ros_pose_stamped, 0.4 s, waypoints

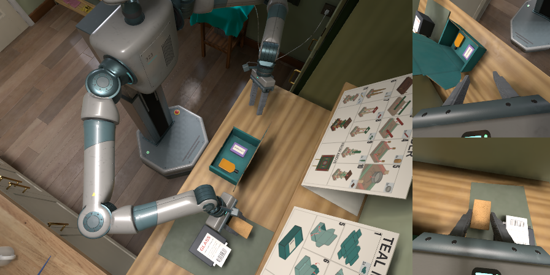R 703 -364 1026, 58 0 -82, 0 -100 0, 54. L 523 126 1046, 18 -47 -87, -70 56 -45, 70. Base. Camera 619 -446 2053, -20 30 -93, 85 52 -1
right_pose: {position: {x: 0.7030, y: -0.3642, z: 1.0256}, orientation: {x: 0.953, y: -0.002, z: 0.303, w: 0.001}}
right_gripper: {position: 0.0542}
left_pose: {position: {x: 0.5232, y: 0.1260, z: 1.0457}, orientation: {x: 0.392, y: -0.883, z: 0.258, w: 0.013}}
left_gripper: {position: 0.0700}
base: {forward: 0.0000, left: 0.0000, turn_left: 0.000}

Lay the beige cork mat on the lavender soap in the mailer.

right_pose: {position: {x: 0.5714, y: -0.3308, z: 1.0274}, orientation: {x: 0.954, y: -0.001, z: 0.299, w: -0.001}}
right_gripper: {position: 0.0505}
left_pose: {position: {x: 0.5232, y: 0.1257, z: 1.0457}, orientation: {x: 0.392, y: -0.883, z: 0.257, w: 0.012}}
base: {forward: 0.0002, left: 0.0000, turn_left: 0.000}
